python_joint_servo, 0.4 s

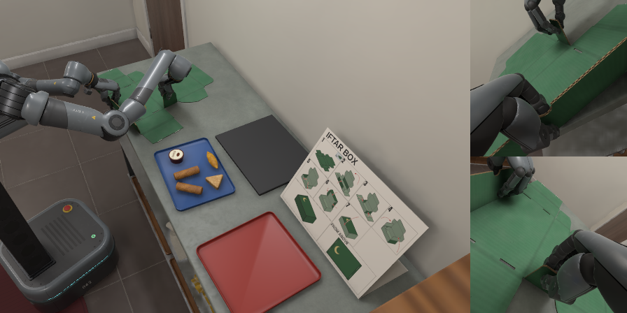R joints 43 38 -22 75 81 -87 -60, 630 -211 57, -1 -1 -100, 12 99 -1, 0, tips 18 44 120, 24 58 124, 6 58 123, -14 59 121. L joints 22 16 -57 114 -3 -88 54, 468 -48 26, 1 0 -100, -98 20 -1, 0, tips 17 -33 122, 23 -47 124, 6 -45 123, -13 -48 121. Torso joints 635. Base. Camera -158 -1345 1128, 50 47 -73, 69 -73 0
right.servo_j([0.743, 0.665, -0.378, 1.317, 1.417, -1.520, -1.039])
right.gripper.move(0.000)
right.move_thumb(0.018, 0.044, 0.120)
right.move_index(0.024, 0.058, 0.124)
right.move_middle(0.006, 0.058, 0.123)
right.move_ring(-0.014, 0.059, 0.121)
left.servo_j([0.383, 0.286, -0.992, 1.994, -0.054, -1.533, 0.950])
left.gripper.move(0.000)
left.move_thumb(0.017, -0.033, 0.122)
left.move_index(0.023, -0.047, 0.124)
left.move_middle(0.006, -0.045, 0.123)
left.move_ring(-0.013, -0.048, 0.121)
torso.move(0.635)
base.move(0.000, 0.000, 0.000)

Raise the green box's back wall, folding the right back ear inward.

right.servo_j([0.519, 0.735, -0.340, 1.665, 1.278, -1.318, -1.041])
right.move_thumb(0.023, 0.069, 0.106)
right.move_index(0.023, 0.042, 0.117)
right.move_middle(0.006, 0.050, 0.120)
right.move_ring(-0.014, 0.055, 0.120)
left.servo_j([0.382, 0.286, -0.992, 1.985, -0.049, -1.530, 0.950])
left.move_thumb(0.021, -0.063, 0.109)
left.move_index(0.022, -0.031, 0.116)
left.move_middle(0.006, -0.030, 0.113)
left.move_ring(-0.012, -0.048, 0.121)
